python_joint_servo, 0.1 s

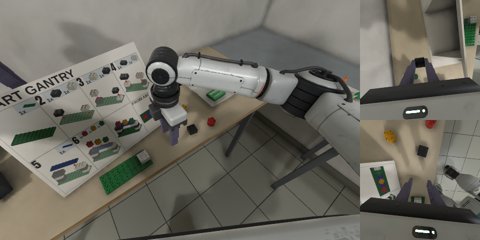R joints 76 13 -80 93 76 -97 143, 426 -1 857, 0 0 -100, -90 -44 0, 48. L joints 121 57 -118 74 -68 86 -41, 533 408 1007, 10 -13 -99, -81 -59 0, 30. Torso joints 330. Base. Head -6 52. Camera 145 -8 1292, 62 -6 -78, -10 -100 0
right.servo_j([1.323, 0.220, -1.398, 1.630, 1.334, -1.697, 2.493])
right.gripper.move(0.048)
left.servo_j([2.105, 0.997, -2.052, 1.291, -1.193, 1.502, -0.709])
left.gripper.move(0.030)
torso.move(0.330)
base.move(0.000, 0.000, 0.000)
head.move(-0.100, 0.901)

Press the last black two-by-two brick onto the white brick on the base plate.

right.servo_j([1.322, 0.326, -1.386, 1.628, 1.339, -1.687, 2.448])
left.servo_j([2.152, 0.989, -2.016, 1.303, -1.161, 1.588, -0.826])
left.gripper.move(0.016)
